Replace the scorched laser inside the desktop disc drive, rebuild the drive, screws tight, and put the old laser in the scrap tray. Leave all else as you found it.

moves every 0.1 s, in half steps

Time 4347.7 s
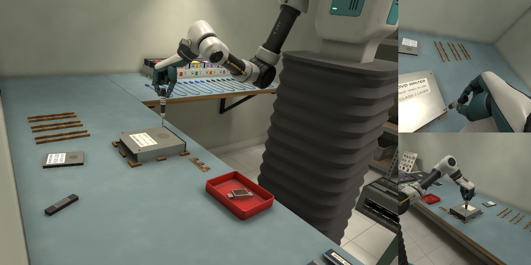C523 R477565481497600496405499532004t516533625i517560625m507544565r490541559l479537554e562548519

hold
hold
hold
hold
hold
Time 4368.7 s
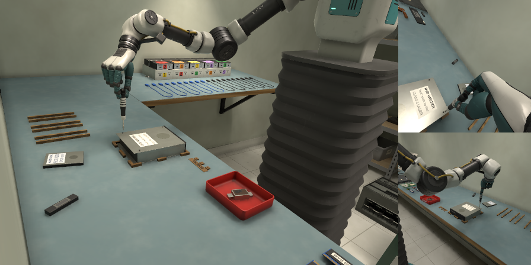C523 R447563462505599486471488405002t522536625i515562625m506543566r491541558l480538554e525525523

R498492498498440500500
R498494498500444500500
R500492496500454500500
R504494496500474500500
hold
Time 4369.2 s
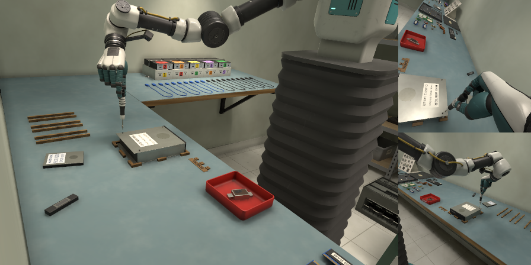C523 R447563461510599488507487401002t522536625i515562625m506543566r491541558l480538554e514513510

hold
hold
hold
R502494498
R502492496
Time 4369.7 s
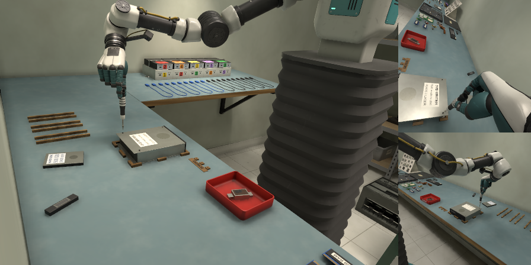C523 R446562462510599488507488401002t522536625i515562625m506543566r491541558l480538554e514512509

hold
hold
hold
R504504502
R504512500
R504512498
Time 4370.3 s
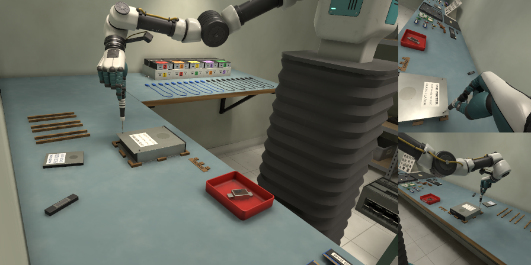C523 R446564461510599488507488401002t522536625i515562625m506543566r491541558l480538554e514512509

R504506500
hold
hold
hold
R504498502500520500500
R506500503500540500500
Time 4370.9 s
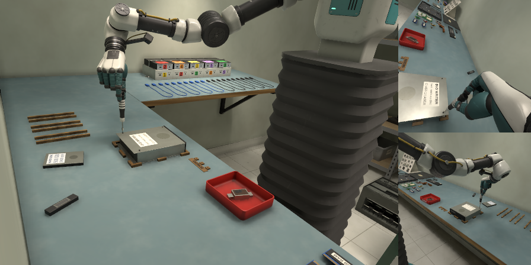C523 R446565461509599488502488401002t522536625i515562625m506543566r491541558l480538554e515514510

R509500505500548502500
R510500503500550502500
R508500503500560500500
R510500501500574500500
R512500499500584500500
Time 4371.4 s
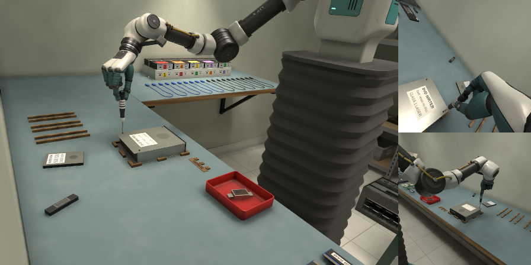C523 R447565463502599485452488413002t522536625i515562625m506543566r491541558l480538554e528528525

R512500497498588500500
R510500497498590500500
R508500497500588502500
R508500497502592500500
R509500495502594500500
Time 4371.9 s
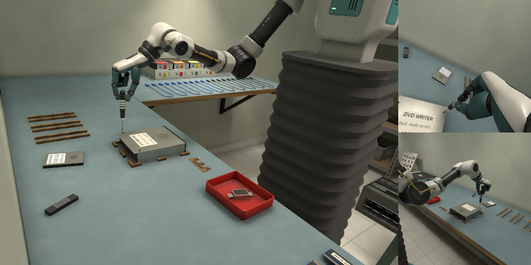C523 R448565463491599487404488473002t522536625i515562625m506543566r491541558l480538554e543540516

R509500493502600500500
R509500491502608500500
R507500491502610500500
R505500491502608500500
R503500490502598500500
